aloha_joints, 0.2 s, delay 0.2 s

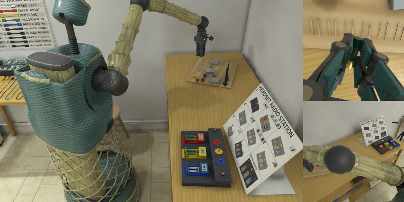R joints 132 -8 -40 85 38 -63 -126, 809 -468 102, 1 0 -100, -99 14 -1, 13. Torso joints 513. Base. Camera -880 -1000 901, 71 41 -57, 47 -88 -5
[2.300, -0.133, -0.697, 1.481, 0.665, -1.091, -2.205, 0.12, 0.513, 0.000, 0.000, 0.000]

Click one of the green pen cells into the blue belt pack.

[2.402, -0.231, -0.728, 1.718, 0.721, -1.055, -1.823, 0.07, 0.513, 0.000, 0.000, 0.000]
